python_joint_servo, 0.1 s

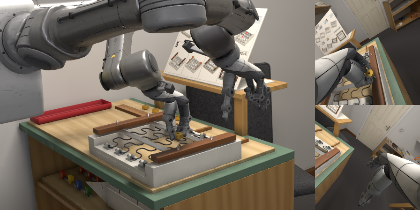R joints 55 103 -60 122 -107 49 -133, 505 -397 235, 0 0 -100, 100 -1 0, 104, tips 9 -10 133, 26 112 135, 7 113 135, -11 43 72. L joints 100 2 -99 110 62 -95 147, 459 -194 140, 4 1 -100, -97 -26 -4, 18, tips 15 -31 135, 26 -67 135, 7 -65 135, -11 -47 60. Torso joints 747. Base. Camera -353 -1279 592, 55 79 -26, 81 -58 -5
right.servo_j([0.952, 1.794, -1.039, 2.121, -1.872, 0.847, -2.329])
right.gripper.move(0.104)
right.move_thumb(0.009, -0.010, 0.133)
right.move_index(0.026, 0.112, 0.135)
right.move_middle(0.007, 0.113, 0.135)
right.move_ring(-0.011, 0.043, 0.072)
left.servo_j([1.741, 0.039, -1.724, 1.916, 1.074, -1.651, 2.564])
left.gripper.move(0.018)
left.move_thumb(0.015, -0.031, 0.135)
left.move_index(0.026, -0.067, 0.135)
left.move_middle(0.007, -0.065, 0.135)
left.move_ring(-0.011, -0.047, 0.060)
torso.move(0.747)
base.move(0.000, 0.000, 0.000)

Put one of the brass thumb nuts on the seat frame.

left.servo_j([1.723, 0.023, -1.742, 1.898, 1.052, -1.642, 2.571])
left.gripper.move(0.003)
left.move_thumb(0.015, -0.047, 0.130)
left.move_index(0.024, -0.058, 0.133)
left.move_middle(0.007, -0.059, 0.132)
